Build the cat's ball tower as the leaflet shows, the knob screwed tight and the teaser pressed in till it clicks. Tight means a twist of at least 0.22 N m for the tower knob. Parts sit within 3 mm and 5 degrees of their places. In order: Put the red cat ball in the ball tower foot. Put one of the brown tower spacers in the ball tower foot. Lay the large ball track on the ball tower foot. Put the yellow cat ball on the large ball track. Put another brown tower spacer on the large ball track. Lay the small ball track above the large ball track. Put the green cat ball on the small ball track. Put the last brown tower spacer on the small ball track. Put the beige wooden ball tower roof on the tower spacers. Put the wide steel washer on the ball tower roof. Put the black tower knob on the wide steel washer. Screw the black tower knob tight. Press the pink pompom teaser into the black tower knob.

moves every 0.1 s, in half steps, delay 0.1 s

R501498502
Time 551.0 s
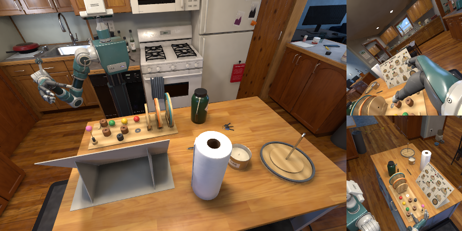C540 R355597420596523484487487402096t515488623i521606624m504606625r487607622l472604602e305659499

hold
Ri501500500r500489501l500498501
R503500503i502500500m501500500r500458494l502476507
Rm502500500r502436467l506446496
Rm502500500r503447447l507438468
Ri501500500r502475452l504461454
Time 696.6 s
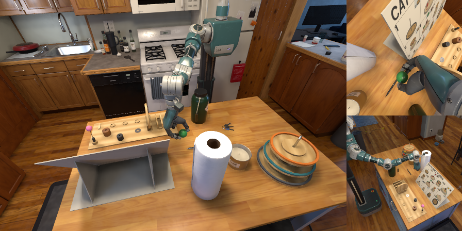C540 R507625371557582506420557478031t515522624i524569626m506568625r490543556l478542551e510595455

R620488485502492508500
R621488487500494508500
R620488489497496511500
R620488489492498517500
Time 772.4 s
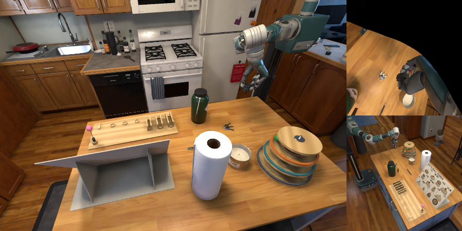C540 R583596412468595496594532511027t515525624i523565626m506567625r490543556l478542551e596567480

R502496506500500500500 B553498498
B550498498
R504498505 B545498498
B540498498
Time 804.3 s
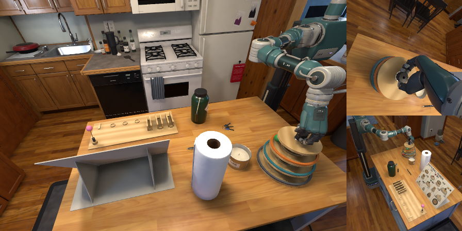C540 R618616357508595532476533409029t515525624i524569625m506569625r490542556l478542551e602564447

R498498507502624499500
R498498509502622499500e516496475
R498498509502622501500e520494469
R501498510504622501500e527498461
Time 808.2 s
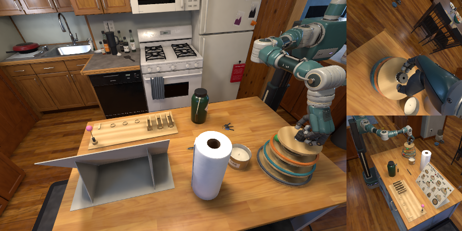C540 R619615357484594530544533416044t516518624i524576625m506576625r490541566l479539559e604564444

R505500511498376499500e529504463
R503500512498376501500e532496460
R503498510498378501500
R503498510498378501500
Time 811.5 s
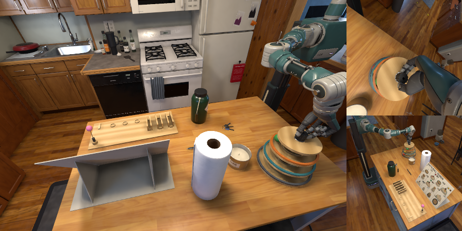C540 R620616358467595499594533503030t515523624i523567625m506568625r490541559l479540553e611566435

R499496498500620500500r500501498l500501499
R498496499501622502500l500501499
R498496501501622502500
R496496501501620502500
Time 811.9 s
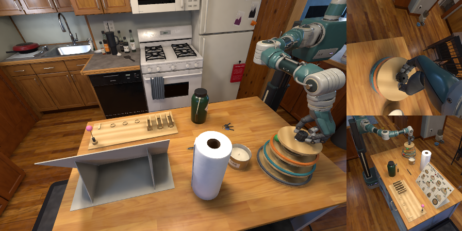C540 R619616357478594524565533431030t514523624i523567625m506568625r490542556l478542551e605565442

R497496503500620500500
R495496505502618501500e493492506
R495498505502604501500
R498498507502588501500
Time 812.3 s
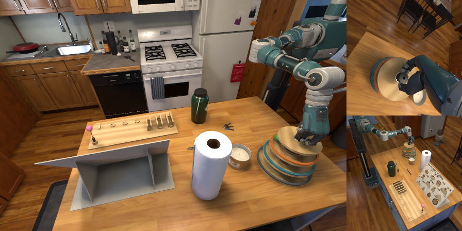C540 R619616357504595532492532406030t513523624i523567625m506569625r490542556l478542551e602564447

R500498508502570501500
R500498508502554501500
R502498508502532501500
Rt505511498r500501499
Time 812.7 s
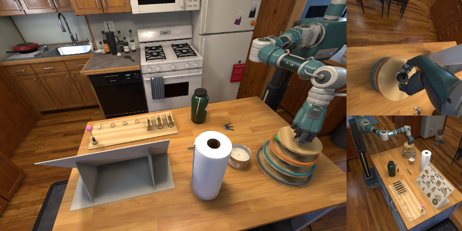C540 R618616357519595526446532422030t512524624i524567625m506569625r490542556l478542551e602564446

hold
hold
R502498506502524501500t506520495i499489497m500487496r500500501l500500501
R500498508504550501500t507528491i498485495m500483494
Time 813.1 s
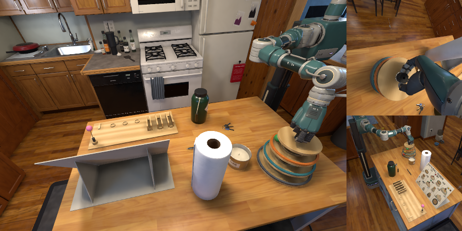C540 R618616357520595525441532425030t512524624i524567625m506569625r490543556l478542551e602564446

R500498508504564499500t508529490i498485495e512496482
R500498508504560499500t508530490i497483495m499480493r500500499l501500500e510496483
R502498508502540499500i497484495e509498487
R502498506e507502490
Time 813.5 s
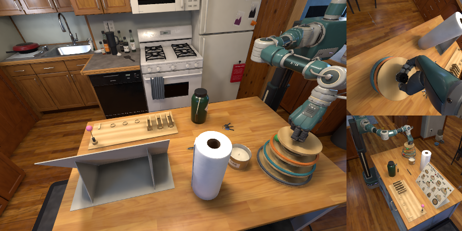C540 R618616357528595515418532452029t512524624i524566625m507569625r490543557l478542551e604563444

R504498505t509531489e504500493
hold
R504498505504504499500
R502498508504526499500
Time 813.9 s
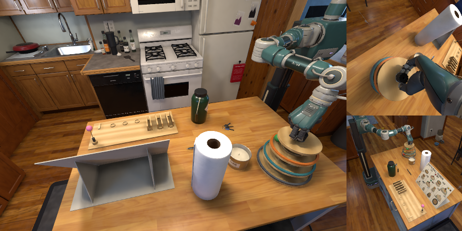C540 R618616357529595513415531458029t512524624i524566625m507569626r490543556l478542551e604563444

R502498508503548497500t511532489m498481492
R500498508503562497500
R500498508503560497500
R502498508504540499500
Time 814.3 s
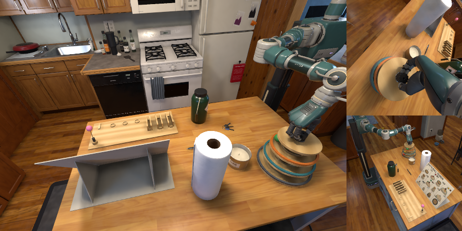C540 R618616357532595503406532488029t512524624i524565625m506568625r490543556l478542551e605563442

hold
R504498505501504498500
hold
R503498503
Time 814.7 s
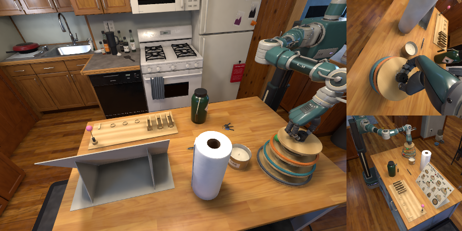C540 R618616357532595500405532499028t513523624i524566625m506567625r490543556l478542551e607564440

R503498503501504498500
R504498505501520498500t511532488m500483493
R502498506501536498500
R502498506501544498500e510498485
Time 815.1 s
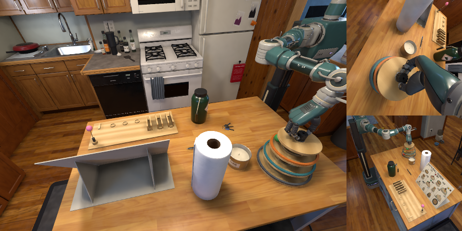C540 R618616358532595498405532507028t512524624i524566625m506567625r490543556l478542551e607564440

R502498506501544498500
R502498506501528498500t514532488
R501498504501512498500
Rt516532488
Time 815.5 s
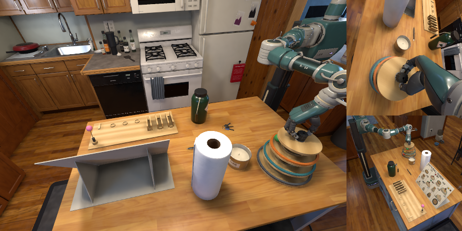C540 R618616358530595491409532528028t510524624i524565625m507567625r490543556l478542551e609563438

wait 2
Rt517533488
R501498502
hold
R501498502499504498500t518533487i497484495
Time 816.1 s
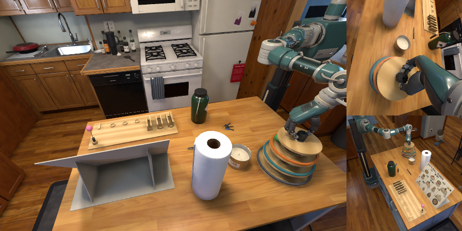C540 R618616358530595491409532528028t511524624i524565625m507567625r490543556l478542551e609563438

hold
hold
R499498502501514498500
R499498504501524498500
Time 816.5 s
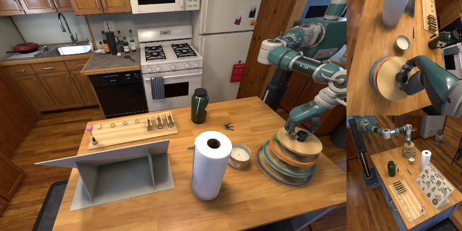C540 R618616358530595490410532529028t512524624i524565625m507567625r490543556l478542551e609563438

R499498504499522498500t518534487
hold
hold
hold
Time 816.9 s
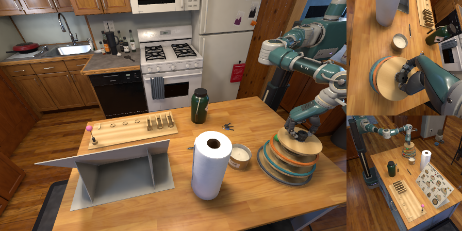C540 R618616358529595487413532538028t512523624i524565625m507567625r490543556l478542551e609564437

R498498501501492498500t510518496i498492498m499491497
R498498501501480498500t499500500i500499500m500500501
R498498501499480498500t500499500i500501500m500501500
R500498500499484498500t500499500i500502500m501503500
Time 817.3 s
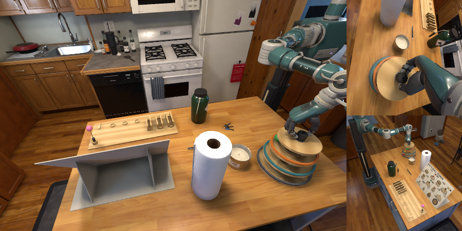C540 R618616358530595490410532530030t511521624i524566625m506566625r490543556l478542551e609564437

Rt501499500i500503500m500504500
Ri500503500m500504500
Rt503494499i500508500m500508500r500500503l500498502
Rt504489499i500513500m500513500r500499504l501498503
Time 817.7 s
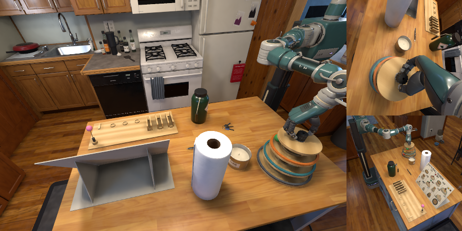C540 R617616358532595492409533525036t511519624i524569625m507571625r490543556l478542551e608564438

Ri500512500m500510500r500498507l501498506
Rt502495500l500499505
Rt500500501m500502500r499500504l500499503
Rr500500502l500500502
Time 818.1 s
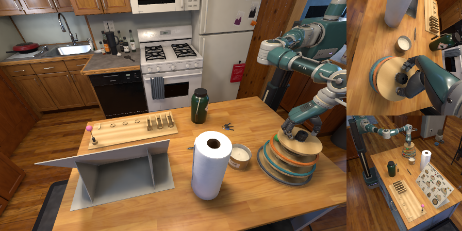C540 R617616358532595492409533525057t515509624i524581625m507582625r490541563l479539557e608564438

Rr500500502l500500502
R503498503t500501500
Rr500500502
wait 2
R503488503t500498500i500503500m500502500
R503474503r500499500
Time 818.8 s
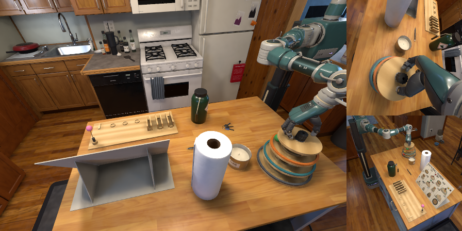C540 R618616358532595492409533525056t515511624i524582625m507582625r490541566l478539559e608564438

R499458504498498501500
R493452506499498502500
R484452511496496509500e495480505
R476456511494494514500
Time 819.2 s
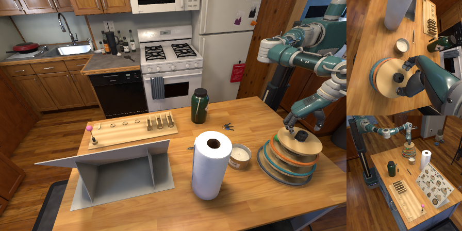C540 R617608358531595491408532524060t515510624i524585625m507584625r490540566l478539559e608562438

R467466516489490522500
R462476519489488526500
R458482520486486531500
R455484519484486532500
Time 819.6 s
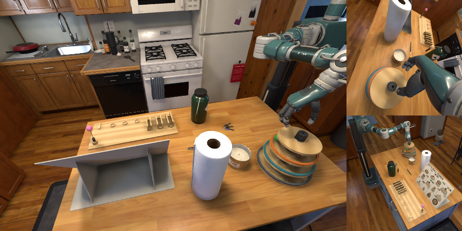C540 R609602361516598487403518515060t515510624i524585625m507584625r490540566l478539559e604559443

R453488519484486533500
R454488521484486533500
R456488521484486533500
R456488521484486533500
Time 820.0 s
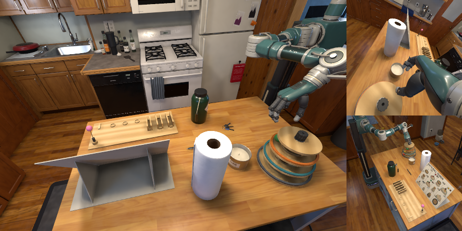C540 R597599364493597475400493503060t515510624i524585625m507584625r490540566l478539559e597561455

R456488521484486533500
R454488521484484533500
R454488521484484533500
R454490521484486533500
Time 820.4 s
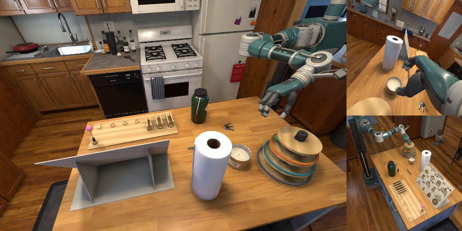C540 R588597367476591465404473495060t515510624i524585625m507584625r490540566l478539559e594562462

R456490521484486532500
R454490521484486532500
R454488521484486532500
R458490520486486531500
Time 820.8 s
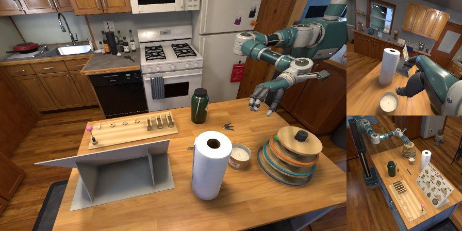C540 R576595371459577451415449489060t515510624i524585625m507584625r490540566l478539559e590564476

R465492516489488526500
R473494514491490519500
R486496508495494512500
R495498505497498505500
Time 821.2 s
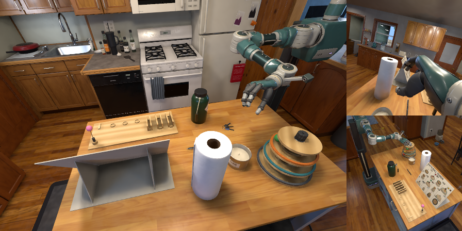C540 R570594373453568444424437487060t515510624i524585625m507584625r490540566l478539559e589564482

hold
hold
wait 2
R501496504
R501496502
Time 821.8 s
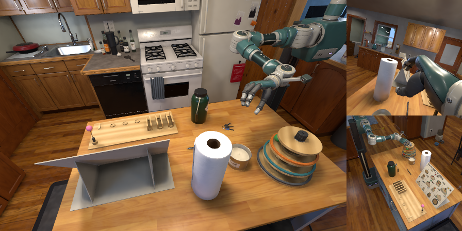C540 R569594373453567443424436487060t515510624i524585625m507584625r490540566l478539559e589564483

hold
hold
hold
B497500500
B490501500
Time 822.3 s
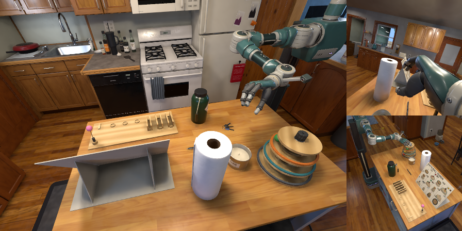C540 R569593373453567443424436487060t515510624i524585625m507584625r490540566l478539559e589564483

R502498506 B480502500
B469502500
B458503500
B450504501
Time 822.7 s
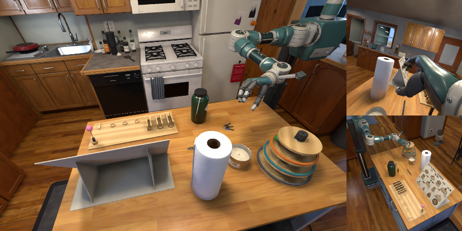C540 R568593381452567443424436487060t515510624i524585625m507584625r490540566l478539559e588564491

B444504501
B440504500
B437505500
B437505500
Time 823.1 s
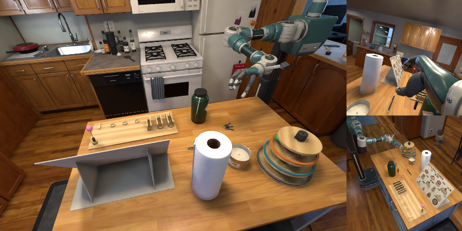C540 R565593405453567443424436487060t515510624i524585625m507584625r490540566l478539559e585564512

B439505501
B443504501
B448504501
B455503500
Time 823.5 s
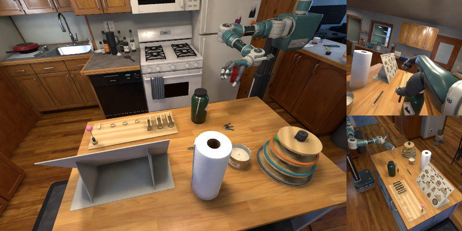C540 R562593432453567443424436487060t515510624i524585625m507584625r490540566l478539559e581564542

B465503500
B475502500
B486501500
hold
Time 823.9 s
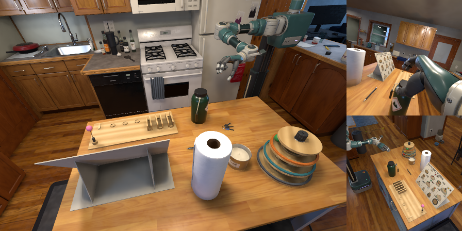C540 R561593443453567443424436487060t515510624i524585625m507584625r490540566l478539559e580564552

B500497500
B501494500
B501490500
B500487500
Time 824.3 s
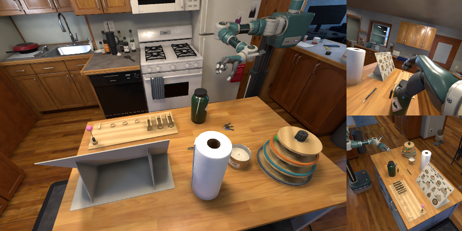C540 R560593442453567443424436487060t515510624i524585625m507584625r490540566l478539559e579564553

B500483500
B500480500
B500477500
B500474500
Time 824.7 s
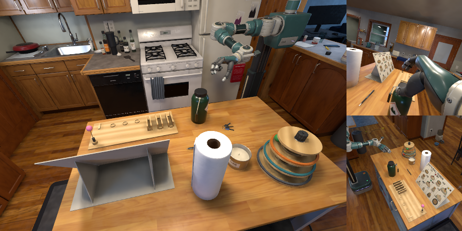C540 R551593441453567443424436487060t515510624i524585625m507584625r490540566l478539559e570564551

B501471500
B501468499
B501465499
B501463499
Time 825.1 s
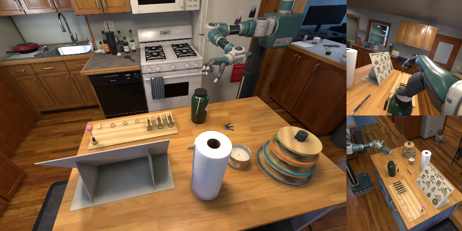C540 R539593438453567443424436487060t515510624i524585625m507584625r490540566l478539559e558564548

B501461500
B501459500
B501456500
B502455499
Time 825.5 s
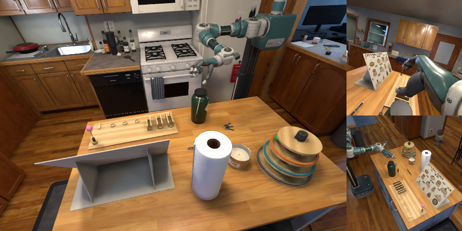C540 R525593435453567443424436487060t515510624i524585625m507584625r490540566l478539559e546564546

B502453499
B502452499
B501451500
B501450500
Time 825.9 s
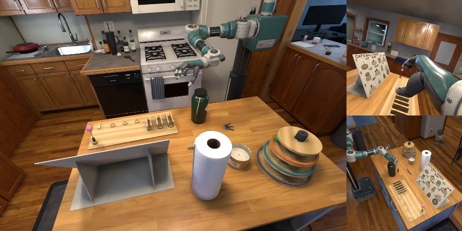C540 R503594430452567443424436487060t515510624i524585625m507584625r490540566l478539559e523564541

B501450500
B502449499
B502449499
B502449499
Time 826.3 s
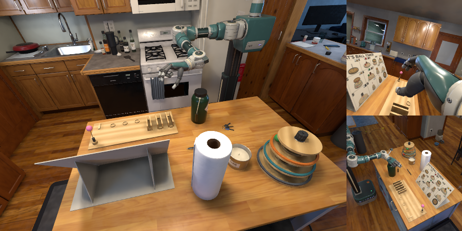C540 R485593426452567443424436487060t515510624i524585625m507584625r490540566l478539559e507564537

B501450500
B501451500
B501452499
B501452499
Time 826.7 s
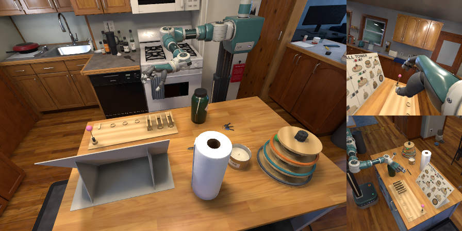C540 R465593422452567444424436487060t515510624i524585625m507584625r490540566l478539559e487564533

B501453499
B501455500
B502458500
B502459500
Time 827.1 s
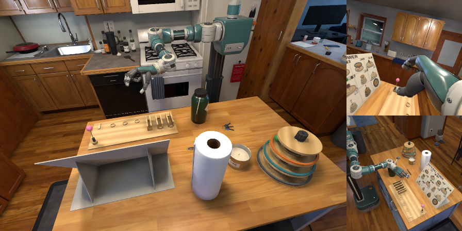C540 R446594418452567444424436488060t515510624i524585625m507584625r490540566l478539559e468564529

B501461499
B501464499
B501467499
B501469500
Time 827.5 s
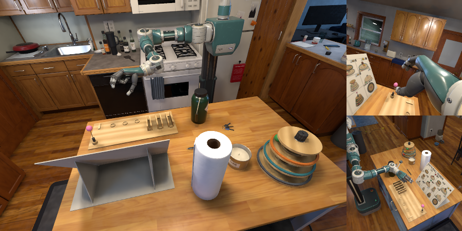C540 R429593414452567444424436488060t515510624i524585625m507584625r490540566l478539559e450564525

B500471500
B500475500
B501478500
B501481500
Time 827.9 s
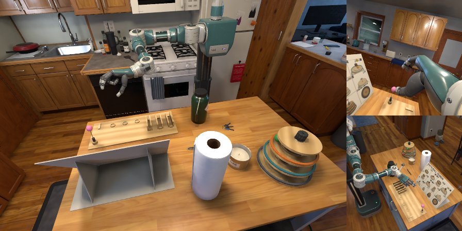C540 R420594412452567444424436488060t515510624i524585625m507584625r490540566l478539559e441564523

B501484500
B500488500
B500492500
B500495500
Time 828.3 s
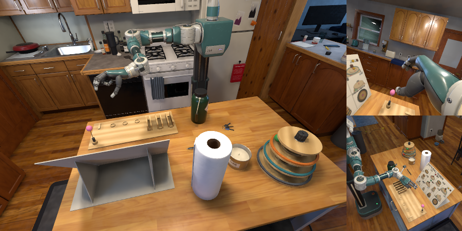C540 R414594411452567444424436488060t515510624i524585625m507584625r490540566l478539559e435564522

hold
hold
hold
R488520501
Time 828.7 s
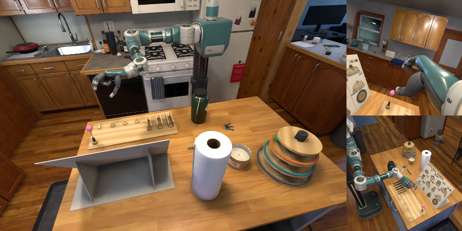C540 R413593411452567444424436488060t515510624i524585625m507584625r490540566l478539559e433564521

R473544499
R460566499
R453578496
R451586495
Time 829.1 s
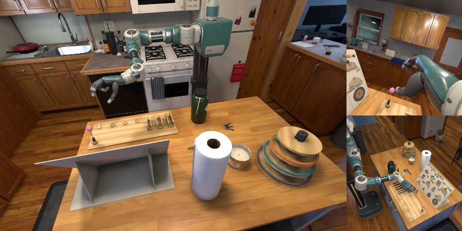C540 R407603410452567444424436488060t515510624i524585625m507584625r490540566l478539559e434564520

R450586493
R456580490
R461570486
R470554483
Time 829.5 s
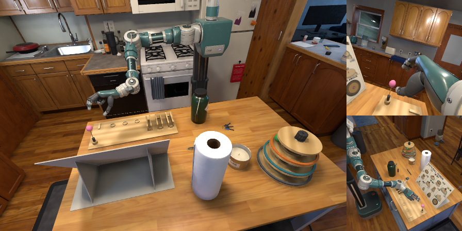C540 R397621408452567443425436487060t515510624i524585625m507584625r490540566l478539559e435565513

R479538485
R490520493
hold
hold
